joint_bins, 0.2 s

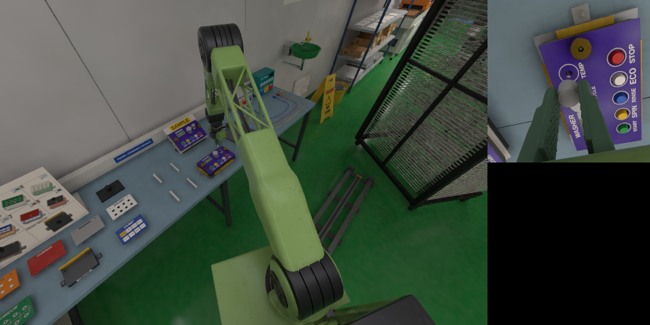R joints -4 58 97 0 25 64, 908 57 85, 1 0 -100, -87 -49 0, 22. Torso joints 816. Base. Camera 14 171 934, 63 -20 -75, -30 -95 0

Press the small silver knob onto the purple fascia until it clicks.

128 133 127 128 124 128 34 128 128 128 128
